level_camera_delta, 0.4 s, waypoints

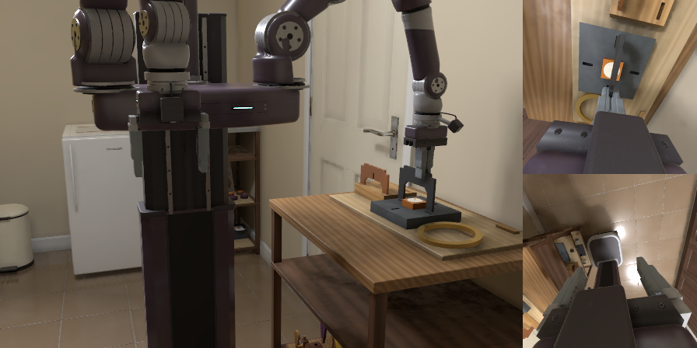R -148 175 809, 0 100 0, -95 0 -32, 94. L 410 292 1259, 0 100 -1, 94 0 34, 6. Base. Camera 426, 0 23 97, 100 0 0

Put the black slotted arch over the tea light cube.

R500500500500500500500 L498502500501500500495 B500500500
